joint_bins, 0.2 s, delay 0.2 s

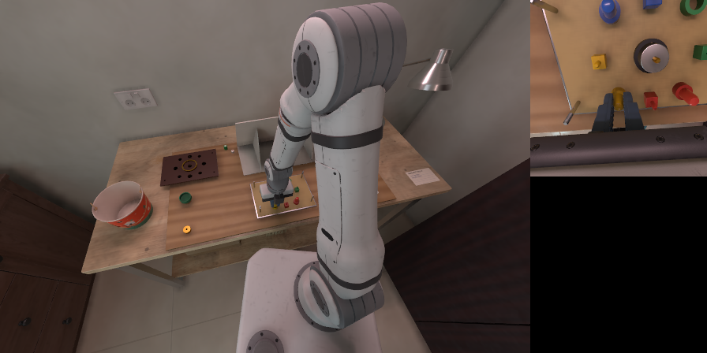R joints -26 24 141 0 15 9, 357 146 869, 0 0 -100, 31 -95 0, 13. Torso joints 521. Base. Head 5 54. Camera -3 156 1543, 58 5 -81, 8 -100 0

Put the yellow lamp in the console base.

128 128 128 128 128 128 68 128 128 128 128 128 128
